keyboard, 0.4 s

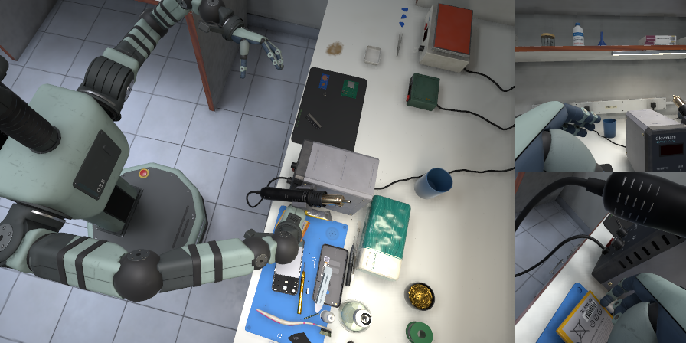R 89 903 181, 0 100 -1, 42 0 91, 34, tips 15 7 98, 12 69 98, 5 38 53, -8 37 47. L 10 694 534, 22 53 -82, -93 38 0, 81, tips 13 10 103, 18 -89 104, 3 -89 105, -11 -90 102. Camera 933, 0 94 35, 100 0 0

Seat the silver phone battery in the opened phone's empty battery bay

R> a5 r13 s18 e20 l1 x15 thumb -2 0 0
